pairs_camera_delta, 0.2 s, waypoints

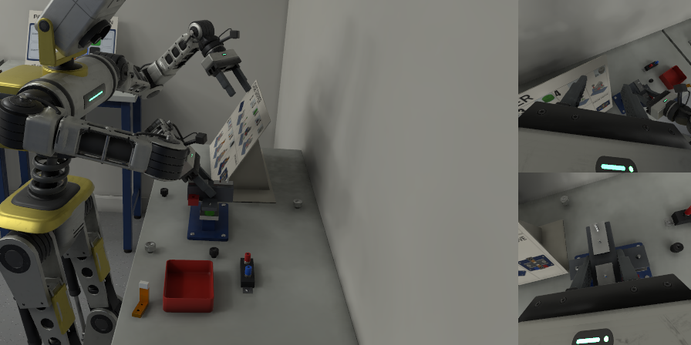R -132 43 1587, 62 70 35, 5 42 -91, 42. L -58 -241 1685, 54 84 -11, -60 29 -75, 62. Base. Camera 821, 8 -90 -42

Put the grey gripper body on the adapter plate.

R: rotation rx=+0.0 ry=+0.0 rz=-0.1 grip=+15 | L: position x=+0 y=+0 z=+0 | base forward=+0 left=+0 turn_left=+0.0
